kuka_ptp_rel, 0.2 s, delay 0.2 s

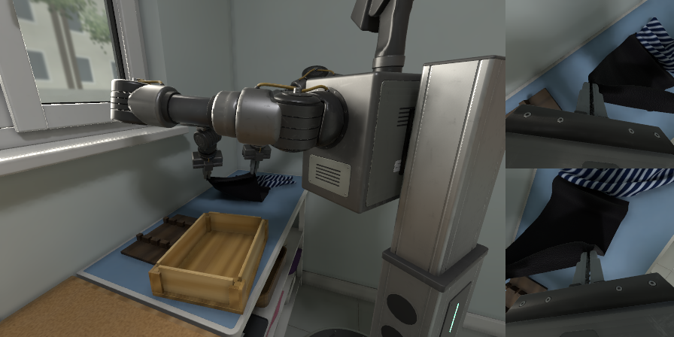R joints 108 -16 -114 82 -67 2 22, 539 83 151, 32 -2 -95, -21 -98 -6, 4. L joints 100 48 -107 116 -60 -24 -39, 582 280 154, 52 -10 -85, -21 -98 -2, 4. Torso joints 703. Base. Camera -296 565 456, 83 -48 -29, -50 -86 -2

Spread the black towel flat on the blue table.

R: PTP_REL {A1 3.23, A2 0.14, A3 -0.59, A4 1.04, A5 2.14, A6 -3.35, A7 -4.58}
R: GRIP(0.3)
L: PTP_REL {A1 4.11, A2 -0.75, A3 -0.06, A4 3.04, A5 -5.88, A6 -0.59, A7 11.10}
L: GRIP(0.5)
